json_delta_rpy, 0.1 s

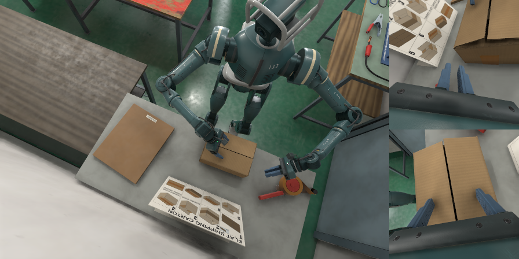R 479 -38 128, 6 62 -78, 100 -7 2, 91. L 543 205 134, 44 -74 -51, -78 -3 -62, 16. Base. Camera 761 -148 1162, -31 -6 -95, -28 96 3

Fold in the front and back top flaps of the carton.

{"right": {"position": {"x": -0.3, "y": 0.0, "z": 14.5}, "grip": 0.84}, "left": {"position": {"x": 2.7, "y": 10.8, "z": -0.7}, "rotation": {"roll": 1.4, "pitch": 3.0, "yaw": 2.7}}}
